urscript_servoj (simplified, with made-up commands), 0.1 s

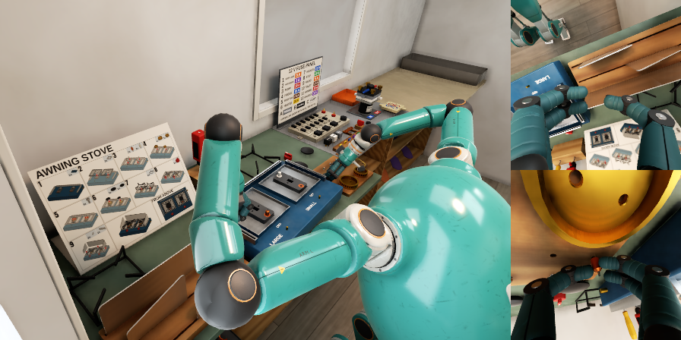R joints 96 97 -78 130 -96 38 119, 482 -209 24, 35 44 -83, -54 82 20, 9, tips 0 -12 129, 12 12 131, -12 18 134. L joints 144 120 -83 125 -62 110 115, 331 391 224, 0 0 -100, 25 97 0, 20, tips 0 19 129, 12 -18 131, -12 -18 131. Torso joints 346. Base. Camera -137 725 752, 62 -56 -55, -64 -76 5
right: servoj([1.6797, 1.7005, -1.3614, 2.2660, -1.6710, 0.6655, 2.0770])
right: rq_move(236)
right: set_thumb([0.000, -0.012, 0.129])
right: set_index([0.012, 0.012, 0.131])
right: set_middle([-0.012, 0.018, 0.134])
left: servoj([2.5153, 2.0902, -1.4501, 2.1813, -1.0812, 1.9143, 2.0106])
left: rq_move(214)
left: set_thumb([0.000, 0.019, 0.129])
left: set_index([0.012, -0.018, 0.131])
left: set_middle([-0.012, -0.018, 0.131])
set_torso([0.346])
set_base([0.000, 0.000, 0.0000])

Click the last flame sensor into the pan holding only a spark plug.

right: servoj([1.6774, 1.6993, -1.3621, 2.2656, -1.6745, 0.6636, 2.0781])
right: rq_move(239)
right: set_thumb([0.000, -0.011, 0.128])
right: set_index([0.012, 0.010, 0.130])
left: set_index([0.012, -0.019, 0.131])
left: set_middle([-0.012, -0.019, 0.131])
set_base([0.000, 0.000, 0.0001])
